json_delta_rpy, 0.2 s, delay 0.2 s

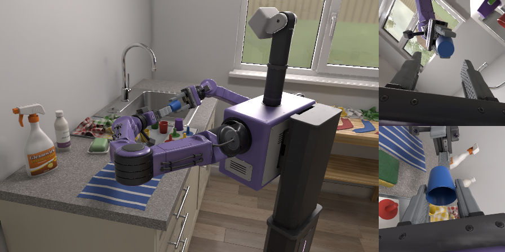R 472 58 1095, 6 98 -20, 42 16 89, 43. L 442 160 1100, 20 -98 0, 87 17 -45, 66. Base. Camera -428 911 1555, 63 -66 -41, -71 -70 4

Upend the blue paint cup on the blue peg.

{"right": {"position": {"x": -0.5, "y": -0.1, "z": 0.7}, "grip": 0.43}, "left": {"position": {"x": 2.7, "y": -14.0, "z": 0.3}}}
